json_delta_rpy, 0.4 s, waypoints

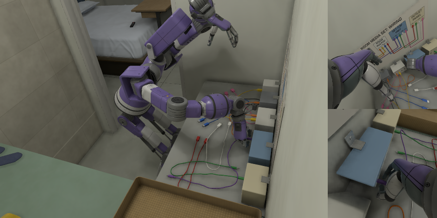R 653 -211 41, 35 38 -86, -4 -91 -42, 11, tips 18 29 106, 18 65 108, 6 43 73, -10 41 64. L 482 -55 482, 0 0 -100, -100 0 0, 96, tips 15 12 123, 21 -106 124, 4 -106 125, -13 -107 122. Base. Camera 724 -1151 1015, -38 69 -62, 91 38 -15

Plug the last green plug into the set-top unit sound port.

{"right": {"position": {"x": -4.0, "y": -4.9, "z": 11.0}, "thumb": {"thumb_x": 0.1, "thumb_y": 0.3, "thumb_z": 0.0}, "index": {"index_x": 0.1, "index_y": -0.2, "index_z": -0.1}, "middle": {"middle_x": 0.0, "middle_y": 0.2, "middle_z": 0.7}, "ring": {"ring_x": 0.0, "ring_y": -0.7, "ring_z": 2.4}}}
